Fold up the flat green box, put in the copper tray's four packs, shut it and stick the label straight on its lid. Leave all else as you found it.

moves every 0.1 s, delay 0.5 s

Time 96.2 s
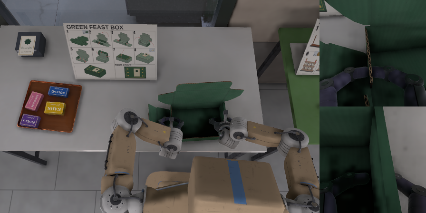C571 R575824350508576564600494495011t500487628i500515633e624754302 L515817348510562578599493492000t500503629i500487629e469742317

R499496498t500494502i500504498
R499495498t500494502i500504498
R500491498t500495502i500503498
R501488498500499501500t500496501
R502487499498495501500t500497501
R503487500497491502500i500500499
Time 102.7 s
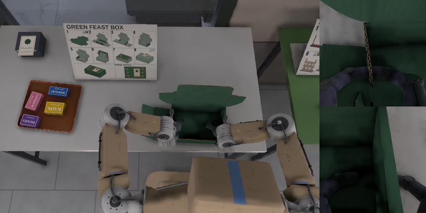C571 R574824343510580559599498486046t500469628i500532630e610736311 L516817348515578561599490488000t500503629i500487629e459733319

R501502499489500499500t500496504
hold
R501503498t500495504
hold
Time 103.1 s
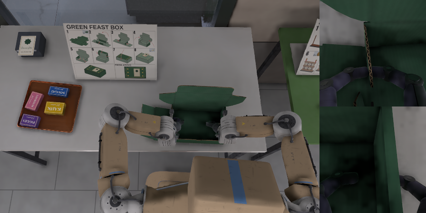C571 R574824343510590543599495487046t500470628i500532630e612733312 L516818348515578560599490488000t500503629i500487629e459734319

Rt500494504
Lt500496497i500507497
R501504498t500494504 Lt500499499i500502499
R500505498t500494504 Lt500501500i500499500
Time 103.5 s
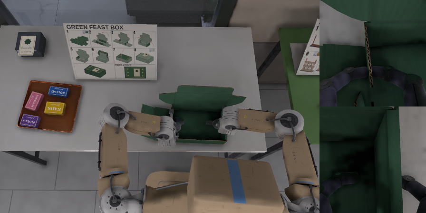C571 R574824343510594532599494487045t500470629i500531631e612731312 L516818348515578560599490488000t500502629i500487629e459734319

Lt500504500i500497500
R500506498499500498500 L501498499499500500500t500507501i500495500
L503492500498500499500t500517502i500489501
L508487500497501499500t500514502i500488501
L517487501t500509500i500490500
L524490503499500500500i500494500
Rt500493504 L526494507
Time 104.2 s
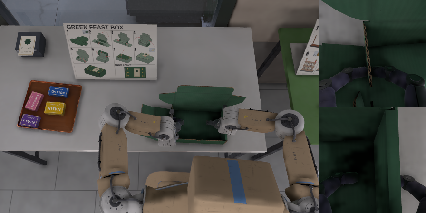C571 R574824343510594532599494487045t500470629i500531631e612731312 L516818347515579560599490488007t500507629i500483630e459734319

L524497511501500500500
L521499514503500500500i500502500
Rt500494504 L516499514503500500500i500504500
L508498508502500500500i500505500
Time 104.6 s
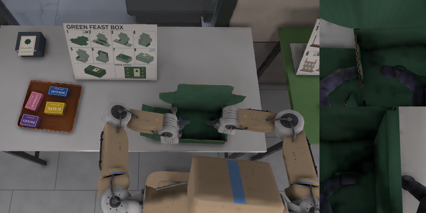C571 R574824343510594532599494487045t500470629i500531631e612731312 L522814348517580557599489487033t500520630i500470631e464731320

L502497501i500505500
L493494492499500499500i500504500
L485489486497500500500i500503500
L480481485495500500500i500502500
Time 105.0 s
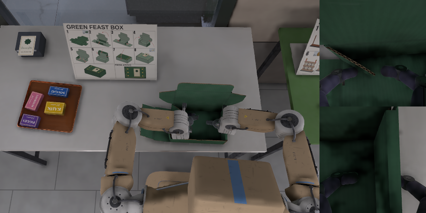C571 R574824343510594532599494487045t500469629i500531631e612731312 L531813354516579559599489487034t500521630i500470631e472732320

Rt500495503 L477475487493500500500
L471471488490501500500
L464469488487501499500
L456469488483501497500i500503500
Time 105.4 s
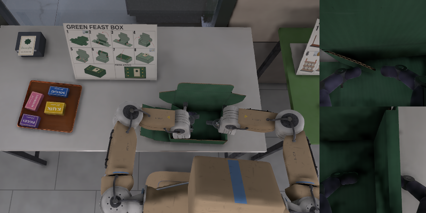C571 R574824343509594532599494487045t500469629i500531631e612731312 L529811352517580558599489487029t500520630i500475631e469730320

L450473489481502496500i500504500
Rt500496504 L448485492484502497500
L447496496488502498500
Rt500496504 L447503498491501498500
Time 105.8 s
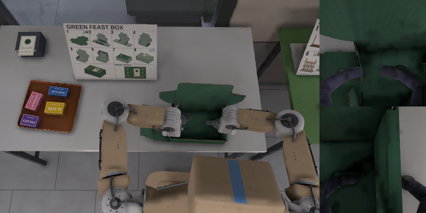C571 R574824343510594532599494487045t500469628i500531631e612732312 L517800346518586547598486488028t500520630i500476631e455721320

L453506499493500498500
Rt500496504 L464506500495500499500
L478503500
L490501500499500500500
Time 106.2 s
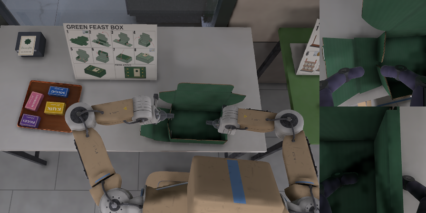C571 R574824343510594532599494487045t500470628i500531631e612732312 L495794343523594526597479489024t500520630i500479631e430716311

hold
hold
L501498499500500501500
hold
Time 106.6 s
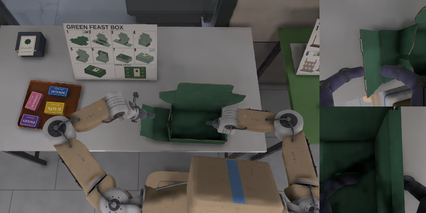C571 R573824343510594532599494487044t500471628i500531631e612732312 L480796343526595519597476490024t500520630i500480631e418718302

L501501499t500508500i500492500
L500508499
L501517499
L503525499
